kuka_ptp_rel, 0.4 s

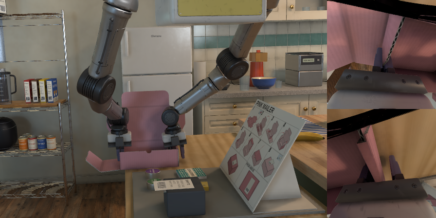R joints 38 0 -99 50 46 -61 80, 376 -4 24, -2 -12 -99, -19 -97 12, 38. L joints 15 19 -40 64 27 -66 15, 420 226 32, 0 0 -100, -19 -98 0, 3. Torso joints 687. Base. Camera -1168 486 506, 95 -27 -17, -28 -96 -3

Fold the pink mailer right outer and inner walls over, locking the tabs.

R: PTP_REL {A1 0.94, A2 5.18, A3 1.15, A4 10.04, A5 -1.31, A6 1.56, A7 2.51}
R: GRIP(8.4)
L: PTP_REL {A1 0.11, A2 -0.18, A3 0.03, A4 -0.30, A5 0.39, A6 -0.14, A7 -0.31}
L: GRIP(42.7)
